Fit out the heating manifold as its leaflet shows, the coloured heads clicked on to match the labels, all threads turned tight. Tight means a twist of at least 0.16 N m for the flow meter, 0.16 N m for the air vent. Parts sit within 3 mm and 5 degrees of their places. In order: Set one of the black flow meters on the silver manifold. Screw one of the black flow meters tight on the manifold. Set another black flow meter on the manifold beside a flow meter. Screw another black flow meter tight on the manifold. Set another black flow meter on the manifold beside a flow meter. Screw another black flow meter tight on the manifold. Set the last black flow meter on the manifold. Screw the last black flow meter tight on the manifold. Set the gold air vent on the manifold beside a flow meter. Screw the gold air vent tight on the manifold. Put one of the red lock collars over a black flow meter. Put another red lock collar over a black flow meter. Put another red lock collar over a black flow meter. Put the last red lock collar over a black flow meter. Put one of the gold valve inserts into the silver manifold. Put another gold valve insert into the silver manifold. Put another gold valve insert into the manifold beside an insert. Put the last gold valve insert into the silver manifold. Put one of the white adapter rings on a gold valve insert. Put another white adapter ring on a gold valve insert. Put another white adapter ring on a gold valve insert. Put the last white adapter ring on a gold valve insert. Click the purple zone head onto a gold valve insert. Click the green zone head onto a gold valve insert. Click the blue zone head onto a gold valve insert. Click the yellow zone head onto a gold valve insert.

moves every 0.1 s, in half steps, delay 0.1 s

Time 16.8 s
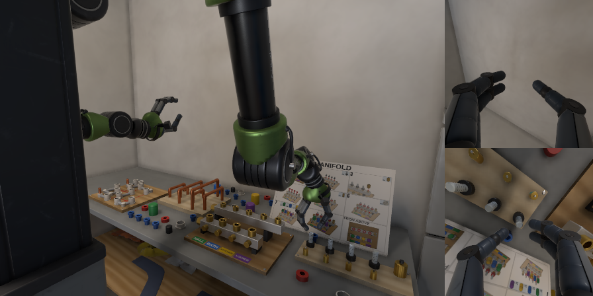C511 R577603433495600500400495496032t500475646i512524646m488524646e520531359 L458506459551453572527588538044t500531645i512470647m488470647e375511341

R497524497
R498548495
R498568495
R499574497t500505500i500496500m500496500
R499566497i500495500m500495500
R499552497t500505500
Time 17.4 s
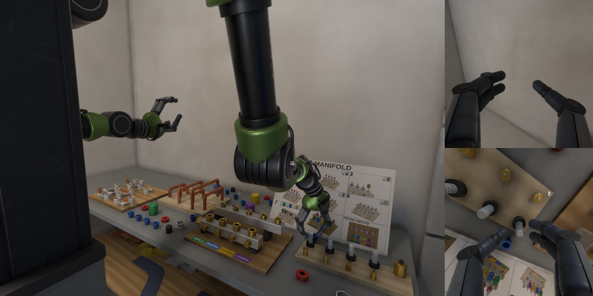C511 R577610433495600500400495496032t500475646i512524646m488524646e521530361 L458506458551453572527588538044t500531645i512470647m488470647e375511341

R499532497t500505500i500495500m500495500
Rt500504499i500498500m500498500
R497506497t500515494i500489496m500489496
Rt500525487i500480491m500480491
Rt500527485i500478490m500477490
